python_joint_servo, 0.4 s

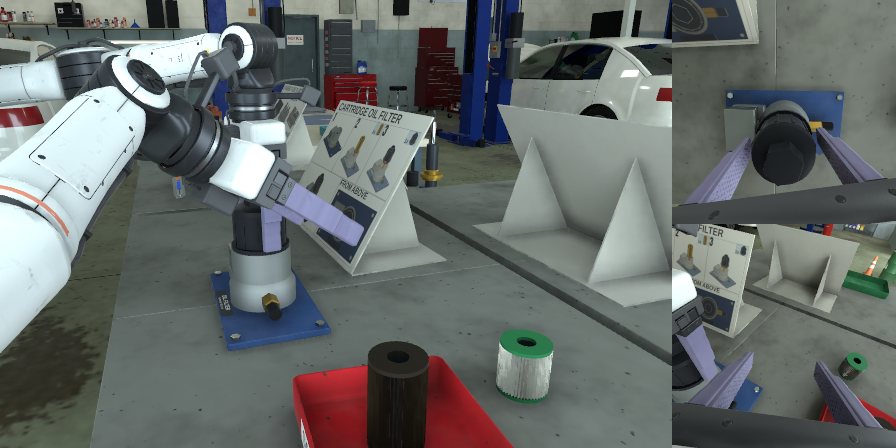R joints 58 65 -50 132 -135 71 53, 540 -234 178, 80 15 -58, 18 -98 0, 92. L joints 95 -7 -84 51 -90 98 -124, 529 -57 117, 0 1 -100, -4 -100 -1, 96. Torso joints 344. Camera 266 -755 361, 47 83 -30, 87 -49 -1
right.servo_j([1.013, 1.141, -0.869, 2.303, -2.357, 1.235, 0.919])
right.gripper.move(0.092)
left.servo_j([1.660, -0.124, -1.469, 0.885, -1.565, 1.702, -2.169])
left.gripper.move(0.096)
torso.move(0.344)

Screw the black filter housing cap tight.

left.servo_j([1.768, -0.154, -1.421, 0.802, -1.520, 1.789, -2.205])
